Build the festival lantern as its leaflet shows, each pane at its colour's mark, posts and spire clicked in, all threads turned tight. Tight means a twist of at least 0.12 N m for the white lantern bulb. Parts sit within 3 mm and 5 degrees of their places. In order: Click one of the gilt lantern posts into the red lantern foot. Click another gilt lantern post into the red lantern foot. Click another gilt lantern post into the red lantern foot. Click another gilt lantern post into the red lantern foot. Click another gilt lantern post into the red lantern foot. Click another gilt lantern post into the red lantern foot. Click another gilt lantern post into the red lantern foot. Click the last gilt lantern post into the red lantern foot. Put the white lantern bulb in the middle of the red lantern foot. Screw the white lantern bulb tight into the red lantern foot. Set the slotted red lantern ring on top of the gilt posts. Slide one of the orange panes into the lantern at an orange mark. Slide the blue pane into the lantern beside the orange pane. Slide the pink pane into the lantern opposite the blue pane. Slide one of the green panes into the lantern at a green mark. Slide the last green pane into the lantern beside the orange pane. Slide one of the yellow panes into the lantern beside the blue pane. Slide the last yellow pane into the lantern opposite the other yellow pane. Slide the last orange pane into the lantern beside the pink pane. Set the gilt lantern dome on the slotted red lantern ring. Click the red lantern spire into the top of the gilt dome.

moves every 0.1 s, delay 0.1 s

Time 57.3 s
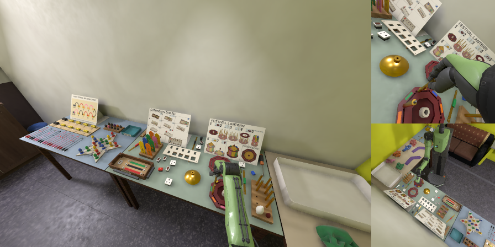C535 R548671361500600500504500600002t516538624i524554625m506556625r490543556e544636265

R496505500
R499505501
R501505502
R502506501
R502506502
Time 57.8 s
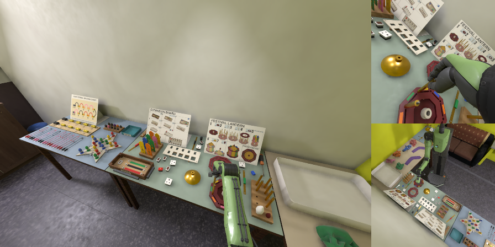C535 R547673361500600500503500600002t516538624i524554625m506556625r490543556e544636265

R501506502500501500500
R501504501
hold
R500500500
hold
Rt501517493i498490496m499490495
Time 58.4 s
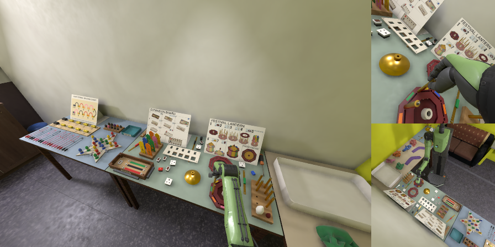C535 R547675362500600500503500600002t516538624i524554625m506556625r490543556e544636265

R499501497t501521491i497488495m499488494
R498503494500499500500t502522491
R498506494i497488495m500487493
R499509497500500500500i497488495
R500511499
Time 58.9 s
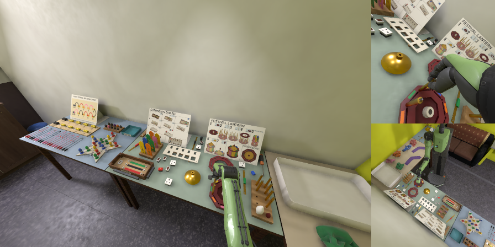C535 R547677360500600500503499600001t516538624i524553625m506556625r490543556e544637264

R500514499
hold
R499513498t501523490m499488494
Rt502524490m499488495
hold
R500512498t502518493i498492496m500491496
R500506499t501506498i499497499m500497499
